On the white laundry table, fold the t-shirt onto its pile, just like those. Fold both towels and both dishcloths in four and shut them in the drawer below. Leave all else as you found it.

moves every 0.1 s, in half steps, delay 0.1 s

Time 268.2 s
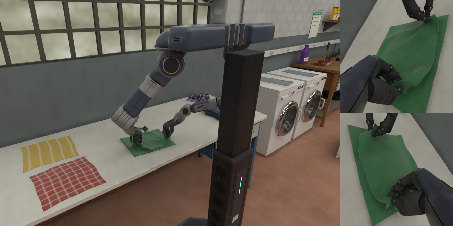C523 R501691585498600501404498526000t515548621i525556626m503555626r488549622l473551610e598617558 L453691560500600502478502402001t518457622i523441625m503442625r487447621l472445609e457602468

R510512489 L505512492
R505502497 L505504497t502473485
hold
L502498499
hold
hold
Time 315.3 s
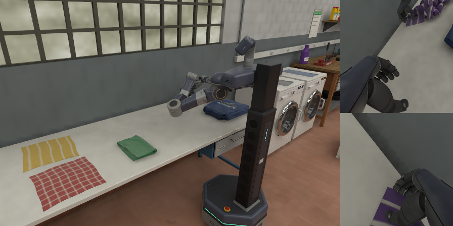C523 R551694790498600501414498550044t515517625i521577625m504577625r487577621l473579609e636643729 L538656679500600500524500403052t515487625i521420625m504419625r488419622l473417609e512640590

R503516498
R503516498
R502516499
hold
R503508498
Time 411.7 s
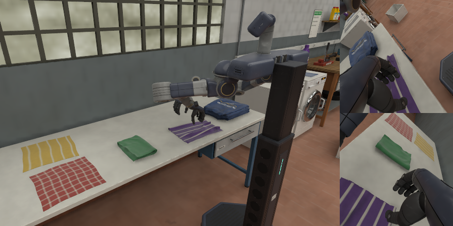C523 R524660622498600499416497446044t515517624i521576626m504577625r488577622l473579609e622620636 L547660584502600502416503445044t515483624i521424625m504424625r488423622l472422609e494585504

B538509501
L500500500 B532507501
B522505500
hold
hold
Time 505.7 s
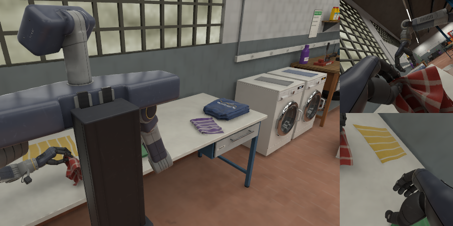C523 R425659524492600504415491552044t515517624i521576625m504576625r488577622l473579609e494648457 L378666486566553553458585467000t519453620i523437627m504441626r487447622l472445609e339622388

L496516493499500503500
L496520493
L496520493498500501500
L496522493498500501500
L494520494498500504500
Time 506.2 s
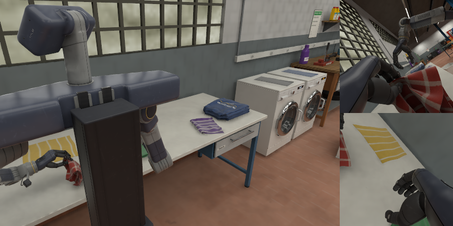C523 R425659524492600504415491552044t515517624i521576625m504576625r488577622l473579609e494648457 L377670485565555552457584466000t519453620i523437627m504441626r487447622l472445609e340624389

L491518489498500504500
L486518485498500504500
L483520484498500504500
L483518484498500504500
L485518483498500504500
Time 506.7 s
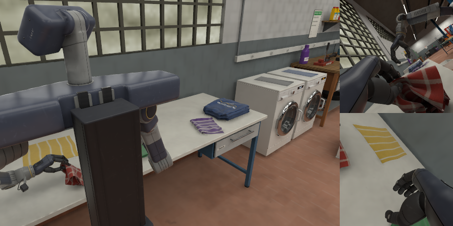C523 R425659524492600504415491552044t515517624i521576625m504576625r488577622l473579609e494648457 L373676482563558551455582464000t519453620i523437627m504441626r487447622l472445609e341624389

L483518484498500504500
L483518484498500504500
L483516484496500505500
L483516484496500505500
L483514484496500505500
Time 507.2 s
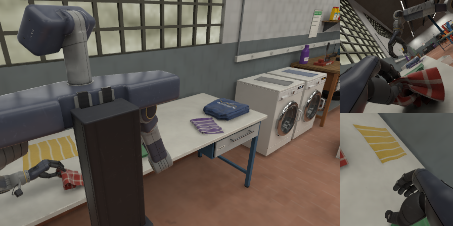C523 R425659524492600504415491552044t515517624i521576625m504576625r488577622l473579609e494648457 L368682478561562550452579461000t519453620i523437627m504441626r487447622l472445609e341625389

L486514485
L484514486498500504500
L484514486496500505500
L483514484496500505500
L485514483496500505500
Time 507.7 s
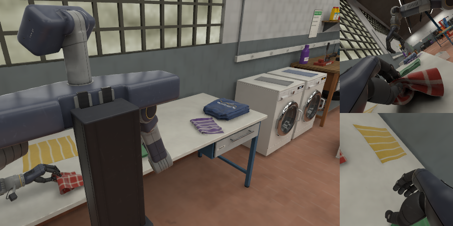C523 R425659524492600504415491552044t515517624i521576625m504576625r488577622l473579609e494648457 L363686474559566547449576459000t519453621i523437627m504441626r487447622l472445609e341625389

L486514485496500505500
L491508489
hold
hold
hold
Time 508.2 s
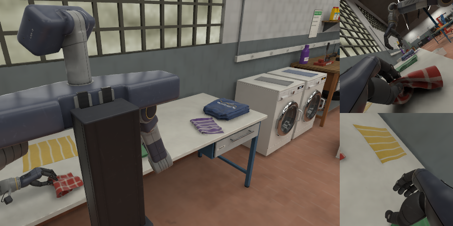C523 R425659524492600504415491552044t515517624i521576625m504576625r488577622l473579609e494648457 L360689471557568546447573457000t519453621i523437627m504441626r487447622l472445609e341625389

hold
hold
hold
L502496499
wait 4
L501484497498500504500
L498468497494500509500
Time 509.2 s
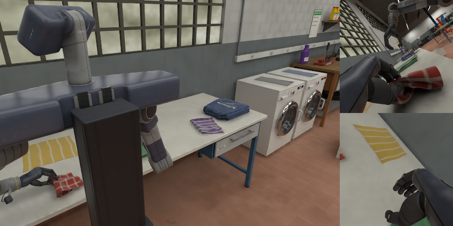C523 R425659524492600504415491552044t515517624i521576625m504576625r488577622l473579609e494648457 L360689471557569545447573457000t519453621i523437627m504441626r487447622l472445609e341624389

L497462495491500512500
L499462494492500510500
L499464494492500510500e471458483
L498464497492500510500e471456487
L498462497492500510500e476458487
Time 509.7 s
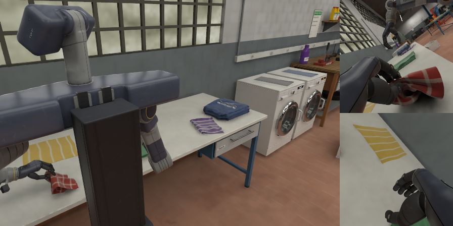C523 R425659524492600504415491552044t515517624i521576625m504576625r488577622l473579609e494648457 L359679470549578540440563451000t519453621i523437627m504441626r487447622l472445609e332615380

L500464496491502512500
L500466496487500517500
L497470495483500522500
L497472495481500523500
L500472496480500524500
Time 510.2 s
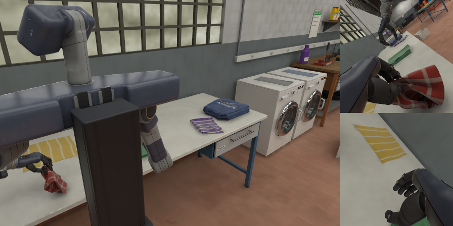C523 R425659524492600504415491552044t515517624i521576625m504576625r488577622l473579609e494648457 L358671469536589529431546445000t519453621i523438627m504441626r487447622l472445609e325600377

L498472497480500524500
L498472497481500526500
L500472496481500526500
L500472496480500524500
L498472497481500523500
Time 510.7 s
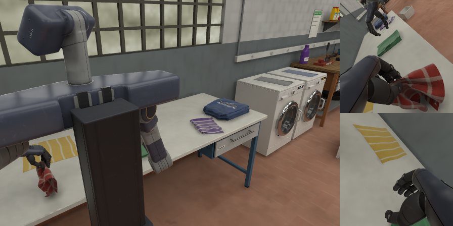C523 R425659524492600504415491552044t515517624i521576625m504576625r488577622l473579609e494648457 L356664468513599511423517438000t519453621i523438627m504441626r487447622l472445609e322577384

L500476496480502524500
L501486497480502524500
L502496499481500526500e532450556
L502502499481500526500e532462553
L502502499481500526500e534470552
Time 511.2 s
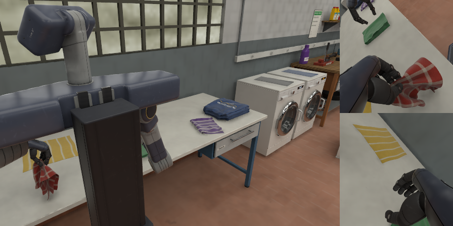C523 R425659524492600504415491552044t515517624i521576625m504576625r488577622l473579609e494648457 L355661467489599491423486438000t519454621i523438627m504441626r487447622l472445609e329558398

L502502499481500526500e536476551
L501504497480500524500e536482551
L501504497481500526500e537486550
L502504499481500526500e536494548
L502504499481500526500t501476487e535502546
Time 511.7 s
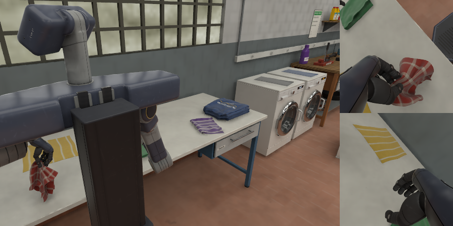C523 R425659524492600504415491552044t515517624i521576625m504576625r488577622l473579609e494648457 L354662466466590473429457444000t519454621i523438626m504441626r487447622l472445609e339551411

L501504497479500527500e533508543
L501504497478500525500e532516541
L501504497480500524500m501511495l500501500e528522539
L501506497481500526500e528526539
L501506497482500525500e526530535
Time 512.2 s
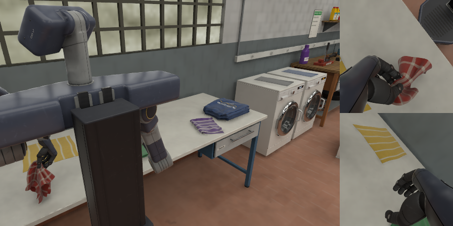C523 R425659524492600504415491552044t515517624i521576625m504576625r488577622l473579609e494648457 L353663465446572457443431455000t519454621i523439626m504442625r487447622l472446609e348553423

L501502497489500513500t501475486
L501500497
hold
L500500496500500500500
hold
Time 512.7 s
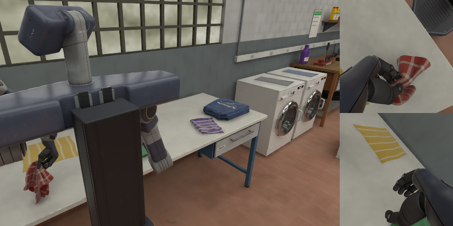C523 R425659524492600504415491552044t515517624i521576625m504576625r488577622l473579609e494648457 L353663465440564452450424460000t519454621i523439626m504442626r487447622l472446609e351557427

hold
hold
hold
L501498497
hold
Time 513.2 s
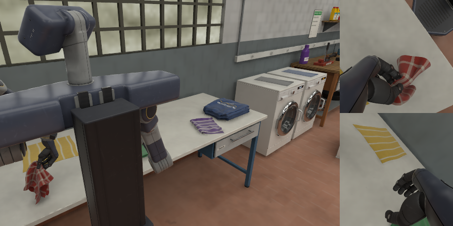C523 R425659524492600504415491552044t515517624i521576625m504576625r488577622l473579609e494648457 L353663465440564452450423460000t519454621i523439626m504442626r487447622l472446609e351557427

hold
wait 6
L503508498
L505518501e500522507
L507522503e494532506
L507522503e493532504
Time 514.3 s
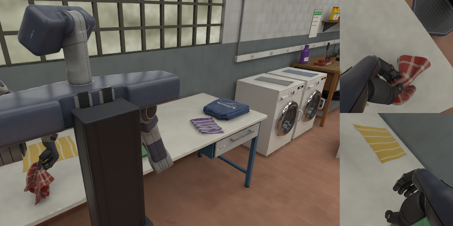C523 R425659524492600504415491552044t515517624i521576625m504576625r488577622l473579609e494648457 L353665465440564452450423460000t519454621i523439626m504442626r487447622l472446609e351559428

L505522501e495530503
L505520501e498528504
L505520501e499530505
L507520503e498530504
L511520507e497536502
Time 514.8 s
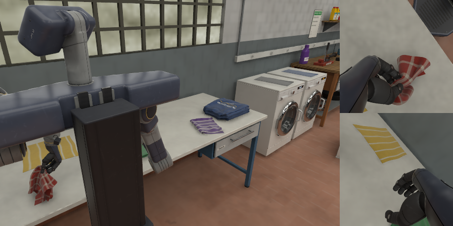C523 R425659524492600504415491552044t515517624i521576625m504576625r488577622l473579609e494648457 L355671467440564452450423460000t519454621i523439626m504442626r487447622l472446609e350567429

L515520510502500499500e499534503
L518518510e499540503
L519518512502502499500e499538503
L519520512503500498500e507534508
L519518512503500498500
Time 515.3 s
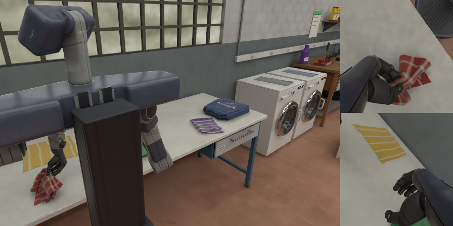C523 R425659524492600504415491552044t515517624i521576625m504576625r488577622l473579609e494648457 L359677470441565453449424459000t519454621i523439626m504442626r487447622l472446609e350576430

L519516512
L520516514502500499500
L520518514502500496500
L520518514
L520518514503500498500
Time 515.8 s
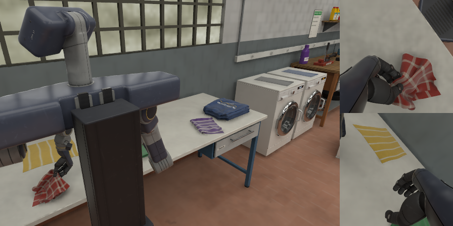C523 R425659524492600504415491552044t515517624i521576625m504576625r488577622l473579609e494648458 L364682475442567454448426458000t519454621i523439626m504442626r487447622l472446609e354582433

L521516515503500498500
L523516514502500496500
L523516514
L521516515503500498500
L520514514503500498500
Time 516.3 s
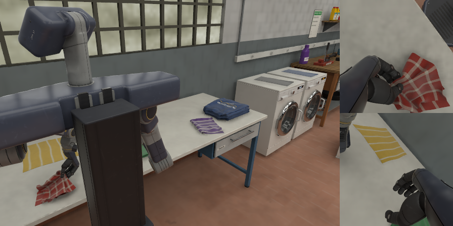C523 R425659524492600504415491552044t515517624i521576625m504576625r488577622l473579609e494648458 L370687479444569455446428457000t519454621i523439626m504442626r487447622l472446609e359588435

L513508506
L504502500
hold
hold
hold
hold
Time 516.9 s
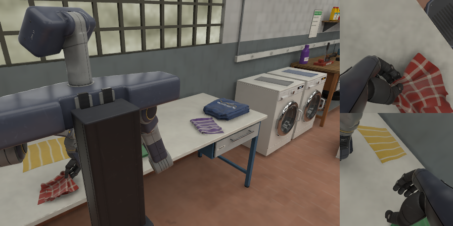C523 R425659524492600504415491552044t515517624i521576625m504576625r488577622l473579609e494648458 L373690482445570456445429456000t519454621i523439626m504442626r487447622l472446609e362590437

hold
L498498497
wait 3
L505504501
L509508504
L510508505
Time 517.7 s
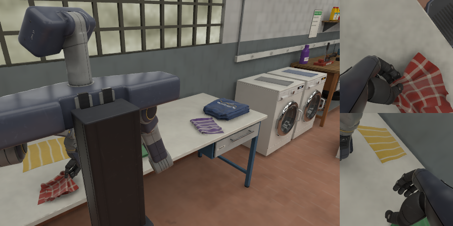C523 R425659524492600504415491552044t515517624i521576625m504576625r488577622l473579609e494648458 L373690482445570456445429456000t519454621i523439626m504442626r487447622l472446609e362590437

L510506505t501475487
L507502503502500499500t499483492i497518493m500508496r500499500l500498500
L504498500502500496500t497499499i497508497m500502498r500495500l500494500
L502494499502500496500t496511503i498502499m500498500r500492499
L502494499503500498500t497513503i499501499l500494500
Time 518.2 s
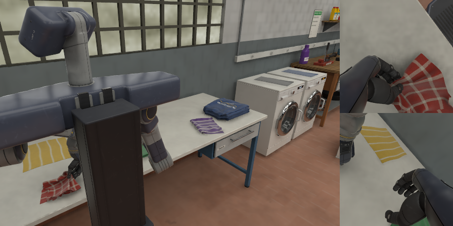C523 R425659524492600504415491552044t515517624i521576625m504576625r488577622l473579609e494648458 L375691484445571456444430455000t518455622i522439626m504441626r487446622l472444609e365592437

L503494501503500498500t497515502i500496499m500494500r500493500l500493500
L502494499502500496500t499507501i500497500m500497500r500497500
L502494499502500496500t500506500i500494500m500495500r500494500l500493500
L502494499502500496500r500496500
L504494500503500498500t500505500i500494500m500494500r500494500l500494500
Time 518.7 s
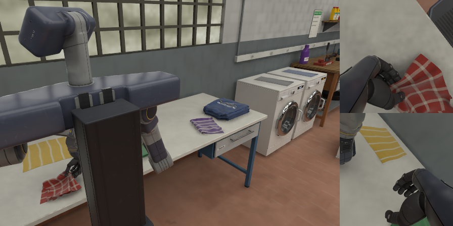C523 R425659524492600504415491552044t515517624i521576625m504576625r488577622l473579609e494648458 L376690484447574458442433454019t515471625i521437625m504436625r487436621l472434609e363591437

L504494500503500498500t500502500i500497500m500497500r500497500l500497500
L502494499502500496500t500506500i500494500m500494500r500494500l500494500
L503494501502500496500t500503500i500497500m500497500r500497500l500497500
L510490505506500494500t500505500i500495500m500495500r500495500l500495500
L518484510508500490500
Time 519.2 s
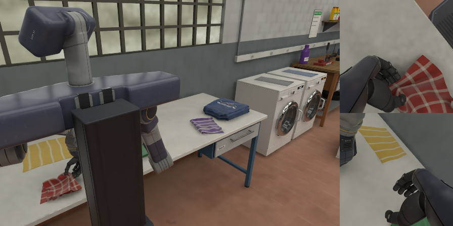C523 R425659524492600504415491552044t515517624i521576625m504576625r488577622l473579609e494648458 L377689485450576460440435452034t515477625i521429625m504429625r487428621l472426609e361590436

L520482514509500488500t501505500i500496500m500496500r500496500l500496500
L522484513511500487500
L520482514512500488500t500504500i500497500m500497500r500497500l500497500
L516480511510500489500t500503500i500497500m500497500r500497500l500497500
L502466499513500483500
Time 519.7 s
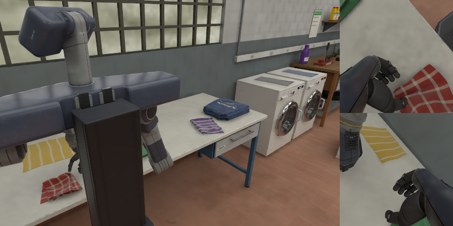C523 R425659524492600504415491552044t515517624i521576625m504576625r488577622l473579609e494648458 L383685489458585467434447447044t515483625i521424625m504424625r487423621l472421609e358588435

L486452485517500478500t500502500i500498500m500498500r500498500l501498500
L479444480519500477500
L478444479519500477500t500502500i500498500m500498500r500498500l500498500
L479444480519500474500
L480450482517500478500
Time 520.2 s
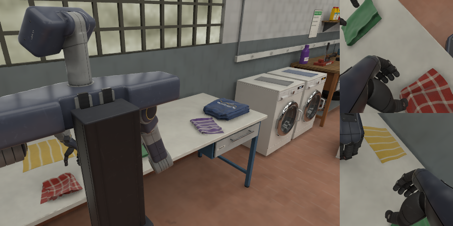C523 R425659524492600504415491552044t515517624i521576625m504576625r488577622l473579609e494648458 L381673488475595481426469441050t515486625i521421625m504421625r487420621l473418609e342582422

L488470488511500487500
L497490495
hold
hold
hold
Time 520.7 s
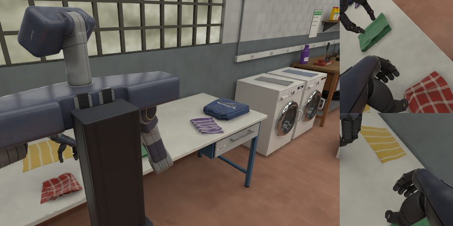C523 R425659524492600504415491552044t515517624i521576625m504576625r488577622l473579609e494648458 L378666486486599490423483439052t515486625i521420625m504420625r487419621l472417609e334582412

hold
L500500496
L501502497
hold
hold
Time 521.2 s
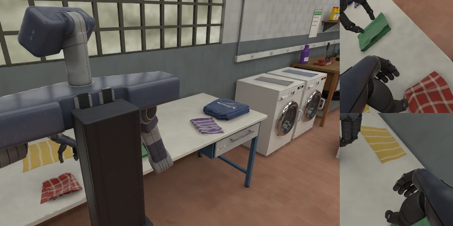C523 R425659524492600504415491552044t515517624i521576625m504576625r488577622l473579609e494648458 L378667486486598489423483439052t515486625i521420625m504420625r487419621l472417609e334582413

L501498497
R497498495i500501500m500501500r500501500l500501500 L499498494500498500500
R484500482499504498500 L480498479503484498500
R469502468498506497500t500499500 L462498465505472497500
R460504461498506497500m500501500 L452498456507468496500
R459504459499508498500t500498500i500501500m500501500r500501500l500501500 L454498455507466496500
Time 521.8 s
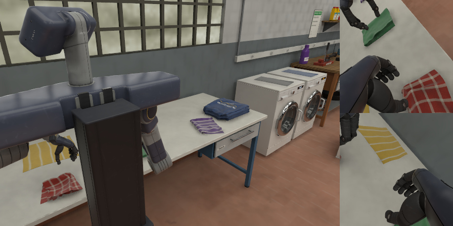C523 R422660521493600503416493554045t515517624i521577625m504577625r488578622l473580609e492649457 L374667482488599490430485430052t515486625i521420625m504420625r487419621l472417609e331579407

R460504461499508498500t500499500 L455498457507466496500
R463504462498508497500t500499500i500502500m500501500r500502500l500502500 L455500457507466496500
R464504464498508497500t500499500r500501500 L455500457507466496500
R462504465498506497500m500502500r500501500 L459500459505468497500e494452466
R466504467498506497500t500499500r500501500 L465500462505472497500e518414515
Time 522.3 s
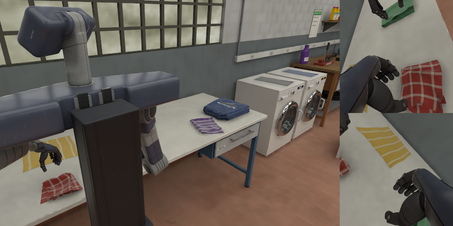C523 R410661511497600502420496560048t515515624i521579625m504578625r488579622l473581609e488650456 L362667471495600494456493410052t515486625i521420625m504420625r487419621l472417609e324571392

R471504471499506498500 L466500467505474497500e533402539
R475504475499504498500t500499500i500501500r500501500l500501500 L467498473504476500500e530430531
R481502481499504498500t500499500 L476498480504480500500
R485502483 L482498483503486498500
R486500485500502500500 L482498483502488499500e497496488
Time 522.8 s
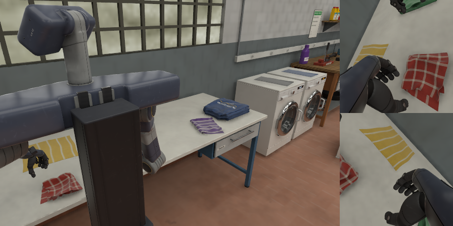C523 R402662503499600501423499564051t515514624i521580625m504580625r488580622l473582609e485649458 L352667463499600498479498402052t515486625i521420625m504420625r487419621l472417609e331552397

R485500483499504498500 L483500480502488499500e493500481
R489500486 L488500484503488501500e491504482
R495500491 L493498492e495506491
L501498497500498500500
hold
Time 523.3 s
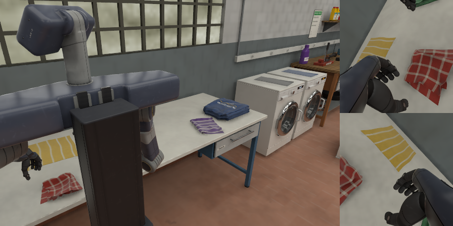C523 R399662500500600500425500566051t515514624i521580625m504580625r488581622l473582609e484648460 L348667459500600500489500401052t515486625i521420625m504420625r487419621l472417609e329551393

hold
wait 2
L502498499
L503498501
hold
hold
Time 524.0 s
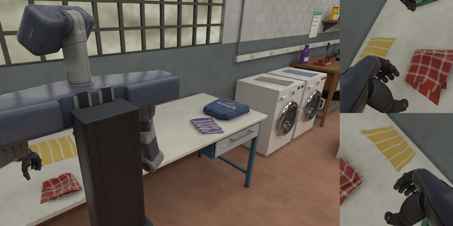C523 R399663500500600500425500566051t515514624i521580625m504580625r488581622l473582609e484648460 L348666459500600500489500401052t515486625i521420625m504420625r487419621l472417609e329551393

R520504509499486503500
R538508519501472506500e524508467
R543508521502466508500
R543508521502466508500
R543508521502466508500
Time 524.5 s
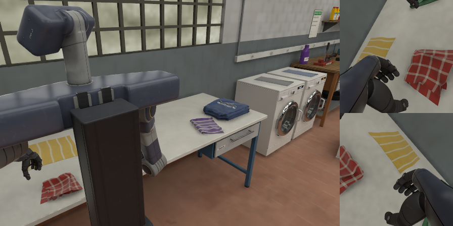C523 R405664503496600501415497552051t515514624i521580625m504580625r488581622l473582609e487650454 L348666459500600500489500401052t515486625i521420625m504420625r487419621l472417609e329551393

R543508521502466508500
R543510521504466507500
R542510523504466507500
R544508522501466506500
R543508521501466506500 L502498499
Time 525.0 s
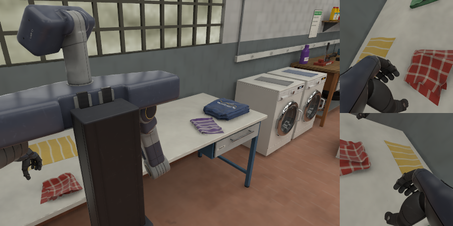C523 R416667510489599501403489522051t515514624i521580625m504580625r488581622l473582609e491650451 L348666459500600500489500401052t515486625i521420625m504420625r487419621l472417609e329551393

R543510521502466508500e532484534
R540508520502468508500
R524504513502480503500
hold
R501498497500500500500
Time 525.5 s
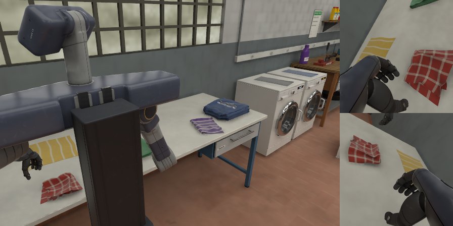C523 R426669515483598499402483494051t515514624i521580625m504580625r488581622l473582609e498646459 L349666460500600500489500401052t515486625i521420625m504420625r487419621l472417609e329551393

R500498496
hold
L504500500502500499500
L511502507506500499500
L518504515512498497500
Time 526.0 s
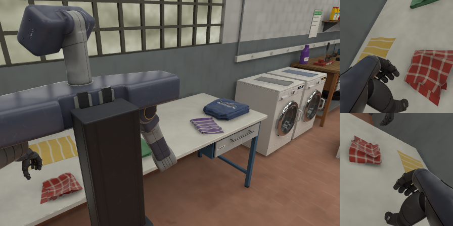C523 R425669515483598499402483493051t515514624i521580625m504580625r488581622l473582609e498646459 L349666460500600501489501401052t515486625i521420625m504420625r487419621l472417609e329551393

L525506522516496495500e482544490
L528506527520492495500e477560477
L526506531524488497500e477574474
L521506531524482497500e479584469
L514504527521476499500e483592464
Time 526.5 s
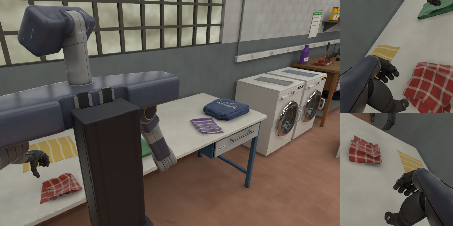C523 R425669515483598499402483494051t515514624i521580625m504580625r488581622l473582609e498646459 L355668467503599517495517402052t515486625i521420625m504420625r487419621l472417609e325564389

L506506517515470502500e490600461
L498510508508468502500e497600457
L495514496499468503500e507602458
L493518485492468502500e515600456
L496524474486472499500e523592460
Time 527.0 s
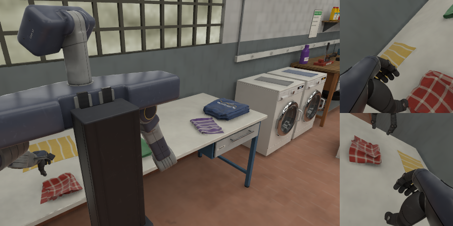C523 R425669515483598499402483494051t515514624i521580625m504580625r488581622l473582609e498646459 L356671472496596527522527406052t515486625i521420625m504420625r487419621l472417609e323591378

L502524468482476497500e528582464
L507522465480482494500e529570471
L511520468480488494500e528560476
L513516471482492494500e525548483
L513510478487494494500e519532489
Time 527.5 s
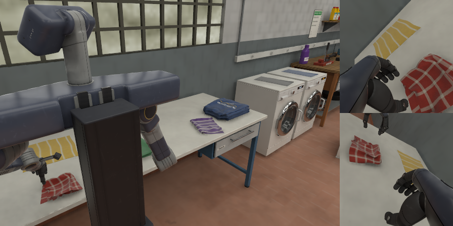C523 R425669515483598499402483494051t515514624i521580625m504580625r488581622l473582609e498646459 L356677463496599509542510410052t515486625i521420625m504420625r487419621l472417609e330612368

L508506486492496495500e513518494
Le506508499
hold
L502498499
hold
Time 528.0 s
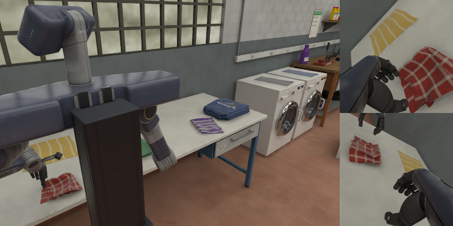C523 R425669515483598499402483494051t515514624i521580625m504580625r488581622l473582609e498646459 L358679460499600503545503411052t515486625i521420625m504420625r487419621l472417609e333617366

L502500499t500499500i500501500m500502500r501502500l500502500
L502512499t500495499i500502500
L501526497t500498500l500501500
L501532497t500496500i500502500m500501500r500502500l500502500
L502532499500502500500t500499500m500502500l500501500
L501532497t500496500i500502500r500503500l500503500
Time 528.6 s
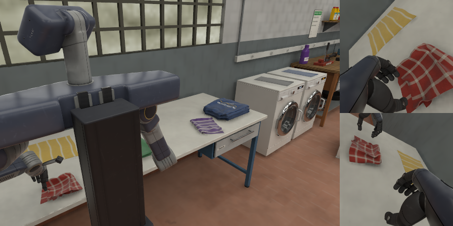C523 R425669515483598499402483494051t515514624i521580625m504580625r488581622l473582609e498646459 L358685460499600502545503411046t515483624i521422625m504422625r488422621l472420609e334619365

L501532497t500499500m500502500r500501500l500501500
L501532497t500498500r500503500l500503500
L502532499t500490498i500505499m500504499
L502526499t500499500i500501500m500501500e504506507
L502518499t500494499i500504500m500503500e501502506
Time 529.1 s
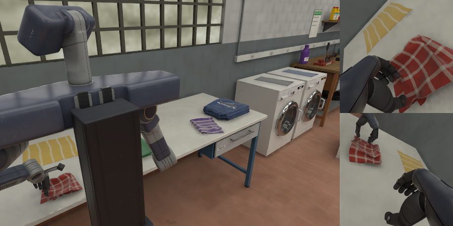C523 R425669515483598499402483494051t515514624i521580625m504580625r488581622l473582609e498646459 L358694460499600502544502410035t515476624i521426625m504426625r488425621l472423609e337623365

L499512498t500505501i500500501m500500501
L501514497
L501514497
L501512497m500500499
L502508499
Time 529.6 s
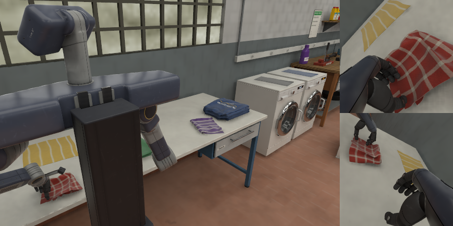C523 R425669515483598499402483494051t515514624i521580625m504580625r488581622l473582609e498646459 L358698460499600502544503410039t515480624i521426626m504426626r488425621l472423609e338625366

Lt500499500i500502500m500502500r500502500l500502500
Lt500496499i500503499m500502500r500507500l500507500
L500506500t501490499i500506499m500503500
L498506501t502482496i500509498m500504499
L499504503t502475493i499513497m500507498r500502500l501502500
